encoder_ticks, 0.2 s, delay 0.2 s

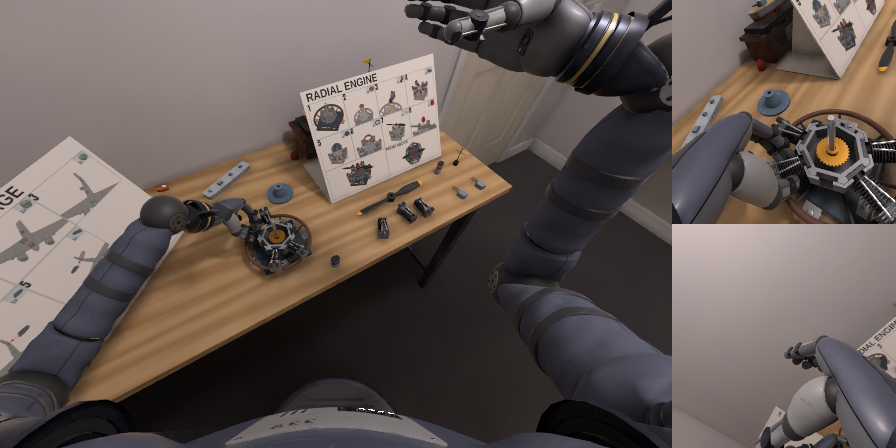R joints 42 13 9 127 76 -80 81, 454 -98 531, -11 99 5, 99 11 5, 96, tips 15 -12 123, 21 106 124, 4 106 125, -13 107 122, -28 104 102. L joints 12 39 -19 110 46 -64 25, 507 207 57, -7 -33 -94, -99 15 2, 19, tips 15 -29 124, 23 -64 125, 6 -64 125, -10 -43 56, -22 -42 51. Torso joints 744. Base. Head 0 54. Camera 123 0 625, 58 0 -81, 0 -100 0
2529,2195,2148,3492,2912,1132,2973,96,15,-12,123,21,106,124,4,106,125,-13,107,122,-28,104,102,2183,2494,1835,3295,2574,1316,2337,19,15,-29,124,23,-64,125,6,-64,125,-10,-43,56,-22,-42,51,744,0,0,2048,2048,2668

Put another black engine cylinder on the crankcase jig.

2529,2195,2148,3491,2912,1132,2972,96,15,-12,123,21,106,124,4,106,125,-13,107,122,-28,104,102,2180,2492,1833,3290,2571,1322,2334,23,15,-27,124,24,-66,125,6,-66,125,-11,-43,55,-22,-42,51,744,0,0,2048,2050,2668
